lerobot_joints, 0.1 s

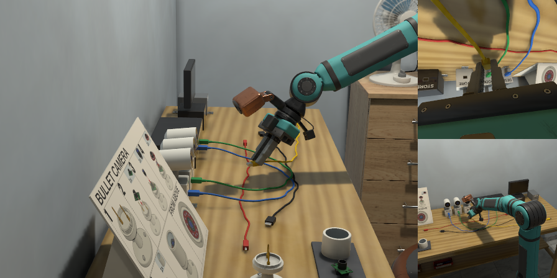R joints -31 0 117 26 29 -39, 624 396 73, 39 49 -78, -78 63 1, 14. Base. Camera 117 1820 617, 40 -86 -31, -91 -42 1
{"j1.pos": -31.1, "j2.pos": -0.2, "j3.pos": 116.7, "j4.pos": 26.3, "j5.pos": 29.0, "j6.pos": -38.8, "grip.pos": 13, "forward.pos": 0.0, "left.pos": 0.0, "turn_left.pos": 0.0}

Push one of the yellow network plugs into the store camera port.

{"j1.pos": -33.1, "j2.pos": 2.0, "j3.pos": 114.2, "j4.pos": 9.4, "j5.pos": 25.6, "j6.pos": -13.8, "grip.pos": 0, "forward.pos": 0.1, "left.pos": 0.0, "turn_left.pos": 0.0}
